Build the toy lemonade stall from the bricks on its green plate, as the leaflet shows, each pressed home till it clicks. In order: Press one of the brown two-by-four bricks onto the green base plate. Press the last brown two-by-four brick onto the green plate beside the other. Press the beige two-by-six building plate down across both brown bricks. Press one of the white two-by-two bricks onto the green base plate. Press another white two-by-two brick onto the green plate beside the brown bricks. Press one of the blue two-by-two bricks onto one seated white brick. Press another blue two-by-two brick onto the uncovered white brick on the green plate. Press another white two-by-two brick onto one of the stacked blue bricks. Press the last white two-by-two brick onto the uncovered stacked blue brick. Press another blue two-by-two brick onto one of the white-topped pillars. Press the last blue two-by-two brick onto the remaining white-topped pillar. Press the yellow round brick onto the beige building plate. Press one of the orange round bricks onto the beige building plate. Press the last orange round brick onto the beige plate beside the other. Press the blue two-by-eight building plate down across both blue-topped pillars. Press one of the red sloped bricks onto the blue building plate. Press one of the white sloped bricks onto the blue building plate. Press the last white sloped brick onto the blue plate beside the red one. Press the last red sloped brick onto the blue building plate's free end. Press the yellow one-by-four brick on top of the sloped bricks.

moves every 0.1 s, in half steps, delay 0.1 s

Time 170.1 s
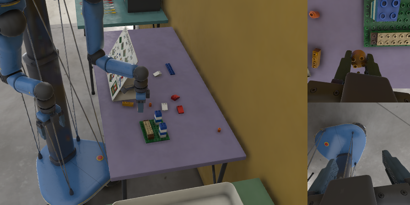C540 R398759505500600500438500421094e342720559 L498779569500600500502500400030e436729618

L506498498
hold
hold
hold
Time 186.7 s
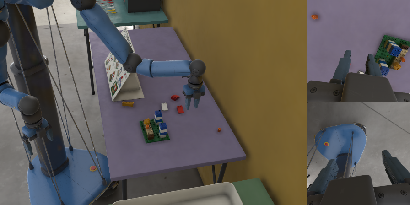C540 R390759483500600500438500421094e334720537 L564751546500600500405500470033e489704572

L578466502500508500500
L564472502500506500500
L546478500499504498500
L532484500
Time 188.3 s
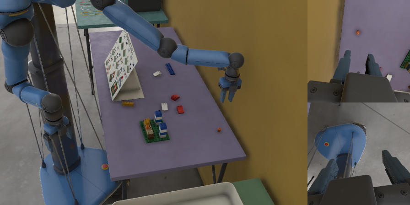C540 R413759488499600500438499421094e356720541 L604745552499600499403499475033e526686575

hold
hold
hold
hold
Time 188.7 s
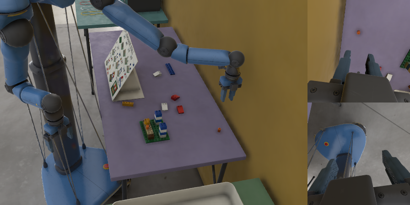C540 R410759487501600500438500421094e356720541 L601742551501600500403501475033e525686575

hold
hold
L497498499500502500500
hold
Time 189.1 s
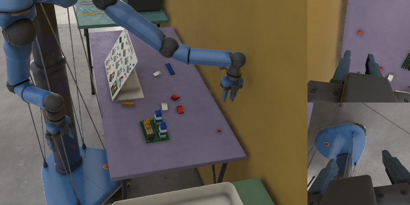C540 R412759488500600500438500421094e356720541 L603744552500600500403500476033e526686575

hold
hold
R503504501 L503508501
R503514501e500516500 L503518501e500516500
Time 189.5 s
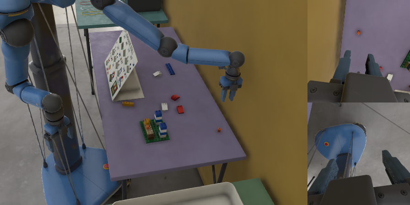C540 R411760487500600500438500421094e356720541 L602744551500600500403500476033e526686575

R500526500e502532499 L501528502e500530500
R500536500e500540500 L498536501e500538500
R500546500e498538501 L499542498e500538500
R498552501e499538503 L499550498e500538500
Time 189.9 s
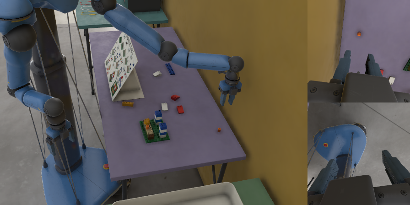C540 R412768487500600500438500421094e356728541 L602752551500600500403500476033e526693575

R500544500e499538503 L500544500e500540500
R500540500e500540500 L501540502e500540500
R500538500e500540500 L501540502e500540500
R500536500e500540500 L500536500e500540500
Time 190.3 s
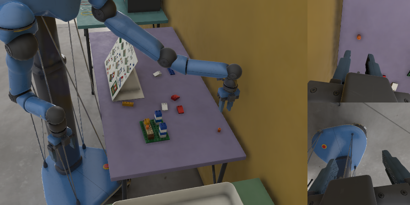C540 R412779487500600500438500421094e355737542 L602763551500600500403500476033e526702575

R500538500e500540500 L500536500e500540500
R498540501e500540500 L500540500e500540500
R498540501e500540500 L500540500e500540500
R500540500e500540500 L500538500e500540500
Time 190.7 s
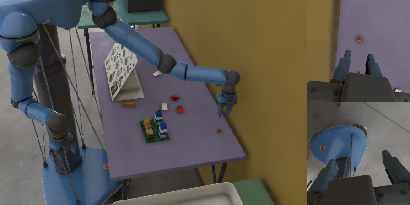C540 R411787487500600500438500421094e355746542 L602771551500600500403500476033e526711575

R500538500e500540500 L500538500e500540500
R500536500e500540500 L498538501e500540500
R500538500e500540500 L498538501e500540500
R500540500e500540500 L500538500e500540500
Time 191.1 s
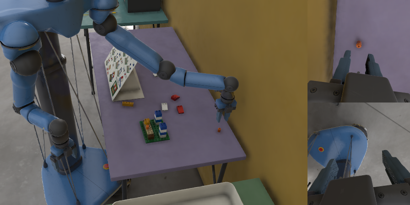C540 R412796487500600500438500421094e355755541 L602780551500600500403500476033e526720575

R500538500e500540500 L500538500e500540500
R500536500e500540500 L500536500e500538500
R500528500e501540497 L500528500e500538500
R500518500e503532497 L500516500e500528500
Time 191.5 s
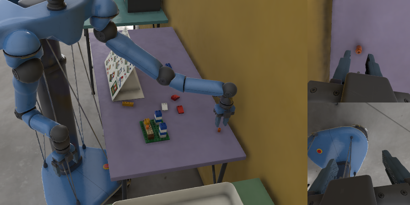C540 R412804487500600500438500421094e356764541 L602788551500600500403500476033e526729575

hold
hold
hold
hold
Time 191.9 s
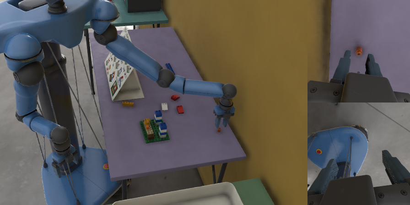C540 R412804487500600500438500421094e356765541 L602788551500600500403500476033e526731575

L500504500
L500514500
L500524500
L500528500
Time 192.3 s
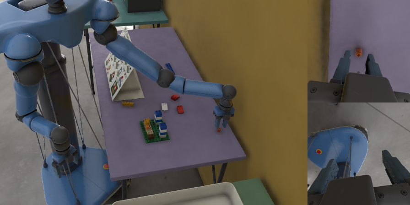C540 R412804487500600500438500421094e356765541 L602791551500600500403500476033e526730575

L500530500
L500524500
L500516500
L500508500
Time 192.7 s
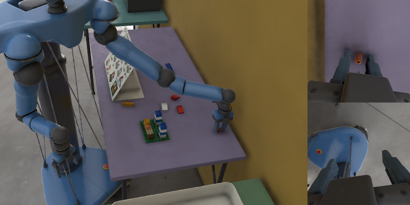C540 R412804487500600500438500421094e356765541 L602797551500600500403500476033e526730575

hold
hold
L500498500500500500467
hold
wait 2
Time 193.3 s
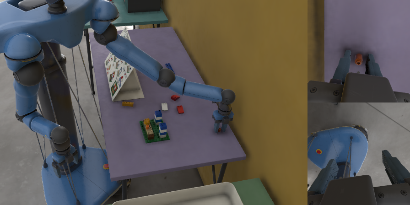C540 R412804487500600500438500421094e356765541 L602797551500600500403500476033e526730575

hold
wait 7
L501500502
hold
hold
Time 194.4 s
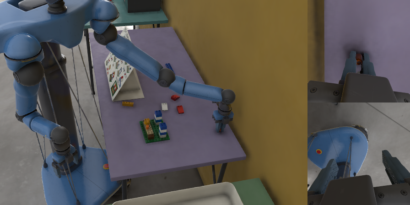C540 R412804487500600500438500421094e356765541 L602797551500600500403500476014e526730575

hold
R500496500 L500496500
R500488500e500490500 L500488500e500492500
R500478500e500476500 L498478501e500478500
R500468500e500464500 L498466501e500464500
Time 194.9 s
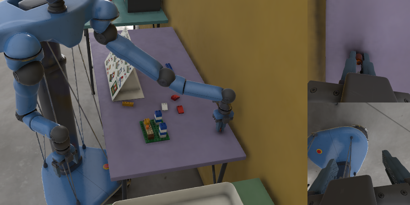C540 R412802487500600500438500421094e356763541 L602794551500600500403500476014e526727575

R498458501e500460500 L498458501e500460500
R498448501e502460499 L500448500e500460500
R500450500e501462497 L500450500e500462500
R502458499e501462497 L500458500e500462500
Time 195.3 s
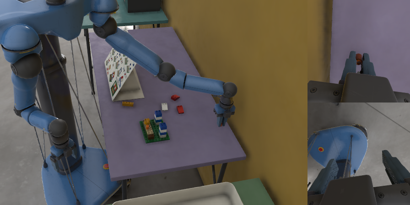C540 R412791487500600500438500421094e356754541 L602784551500600500403500476014e526719575

R500462500e500460500 L500462500e500462500
R500460500e500460500 L500460500e500460500
R500458500e500460500 L500458500e500460500
R500462500e500460500 L500460500e500460500
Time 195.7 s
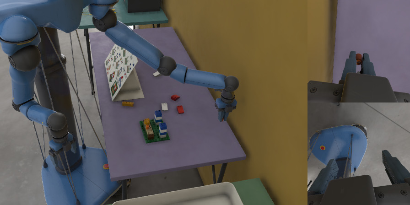C540 R412781487500600500438500421094e356745541 L602773551500600500403500476014e526710575

R498462501e498460501 L500462500e500460500
R498460501e500460500 L500460500e500460500
R500460500e500460500 L500460500e500462500
R500462500e500460500 L500462500e500462500
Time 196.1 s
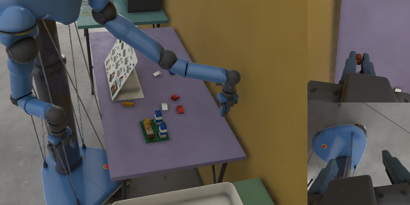C540 R412773487500600500438500421094e356736541 L602766551500600500403500476014e526701575

R500462500e500460500 L498462501e500462500
R500462500e500460500 L500460500e500460500
R500460500e500460500 L501460502e500460500
R500462500e500460500 L500462500e500460500
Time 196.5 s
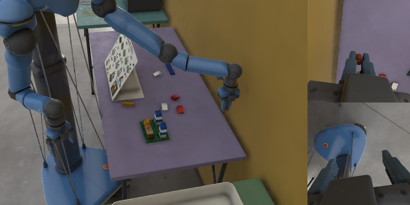C540 R412764487500600500438500421094e356727541 L602757552500600500403500476014e526692575

R500468500e498460501 L500468500e500460500
R500478500e497464503 L500478500e502464499
R500490500e499480503 L500488500e500480500
hold
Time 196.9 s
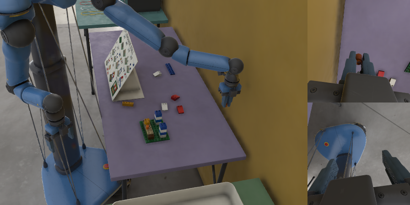C540 R412760487500600500438500421094e356720541 L602752552500600500403500476014e526684575

hold
L500498500
hold
L498500501
L482504497
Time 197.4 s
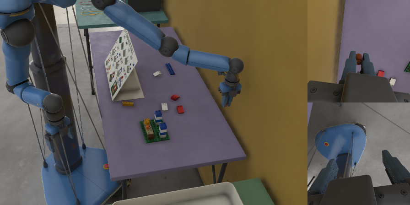C540 R412760487500600500438500421094e356720541 L602752551500600500403500476014e526685575

L460508494
L434514492
L414518488
L403522485
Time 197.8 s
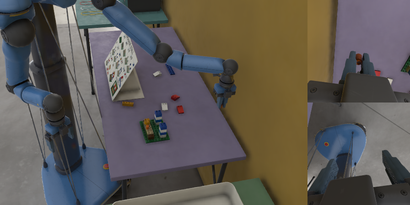C540 R412760487500600500438500421094e356720541 L592755550501600500403500476014e513702576

L398522485
L394524486
L394524486
L396524485
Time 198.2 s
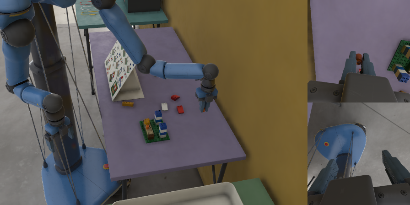C540 R412760487500600500438500421094e356720541 L569760547501600500403501476014e494717579

L396524483
L396524483
L396524485
L396524485
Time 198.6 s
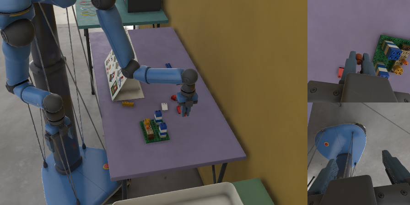C540 R412760487500600500438500421094e356720541 L546765543501600500403501476014e476725583

L398524485
L401524486
L405524487
L423532489
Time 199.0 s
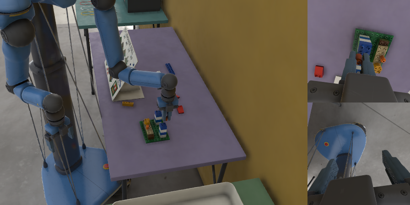C540 R412760487500600500438500421094e356720541 L523770540501600500403501476014e461729590

L445542493
L467542494
L482534495
L491518499
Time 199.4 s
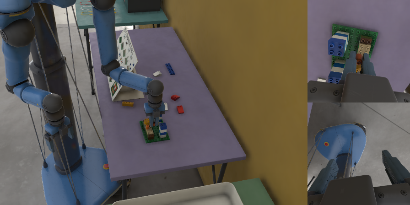C540 R412760487500600500438500421094e356720541 L512779539500600500403500476014e455729594

hold
L500500500
L500500500
hold
L499506498
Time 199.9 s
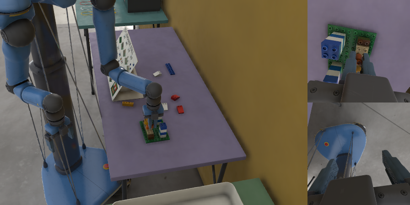C540 R412760487500600500438500421094e356720541 L511780539500600500403500476014e455729595

L497514499
L497520499
L498524501
L500522500
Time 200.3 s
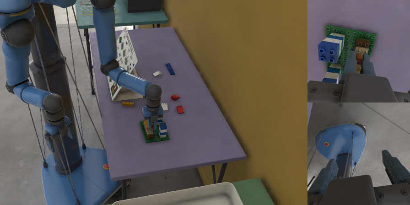C540 R412760487500600500438500421094e356720541 L511784538500600500403500476014e455730595

L500516500
L500510500
L499508498
L501506497
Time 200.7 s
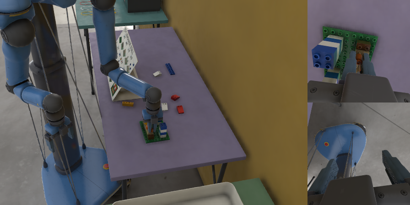C540 R412760487500600500438500421094e356720541 L511787538500600500403500476014e455730595

L502504499
L500506500
L498508501
L498508501
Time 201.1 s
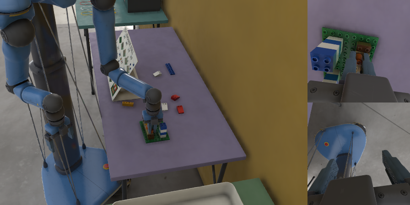C540 R412760487500600500438500421094e356720541 L511789538500600500403500476014e455729595

L500506500
hold
L500506500
hold
hold
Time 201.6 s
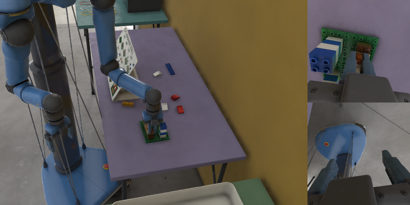C540 R411760487500600500438500421094e356720541 L511789538500600500403500476014e455729595

L498504501
hold
L500502500
hold
hold
L500502500500500500512
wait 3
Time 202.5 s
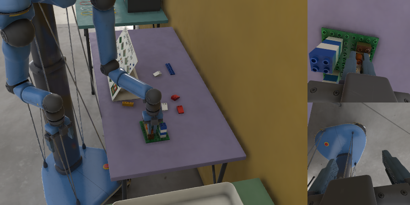C540 R412760487500600500438500421094e356720541 L511789538500600500403500476014e455729595

hold
hold
hold
hold
L498478501
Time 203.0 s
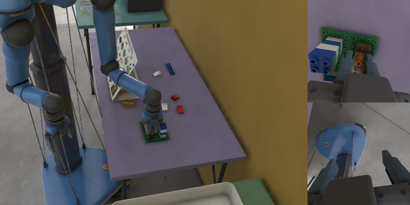C540 R412760487500600500438500421094e356720541 L511789538500600500403500476026e455730595

L500454500500500500523
L503440501
L505438503
L519454506
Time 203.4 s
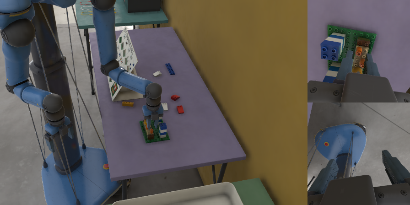C540 R412760487500600500438500421094e356720541 L512777538500600499403500476026e455729594

L537472511
L559488521
L580496526
L590500532
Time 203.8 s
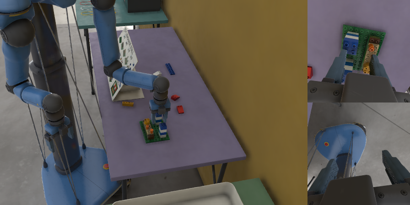C540 R412760487500600500438500421094e356720541 L524773542500600499403500476049e462729590

L594500537
L596502542
L595506545
L591508548
